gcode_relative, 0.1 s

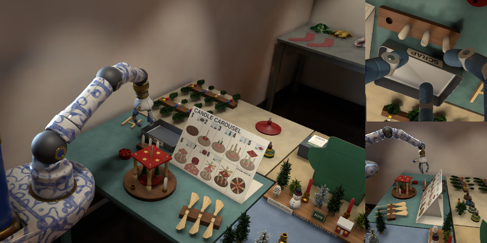R 682 141 915, 13 -9 -99, 15 99 -7, 46, tips 0 -31 146, 26 16 146, -27 15 147. Base. Camera -565 -992 1937, 69 51 -51, 63 -77 9

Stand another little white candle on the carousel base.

G91 G1 X4.6 Y9.4 Z-13.9 A-0.5 B-0.3 C-0.1 S45.5
